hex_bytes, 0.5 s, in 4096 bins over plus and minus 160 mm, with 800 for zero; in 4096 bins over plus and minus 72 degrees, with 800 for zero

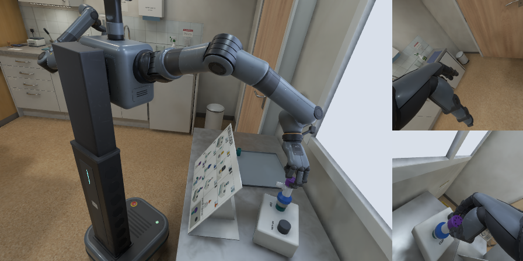R 384 494 552, 0 100 -2, 4 -2 -100, 27, tips 17 24 123, 25 67 125, 6 68 124, -13 42 57. L -537 263 1433, 0 100 0, -59 0 -81, 96, tips 17 13 122, 29 -106 123, 6 -107 125, -18 -107 121. Base. Camera 1526, 4 50 86, 100 -8 0

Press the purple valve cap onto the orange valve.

800803762800800800DF5800800800800800800800800800800800800800800800800800800000800800800800800800800800800800800800800800800
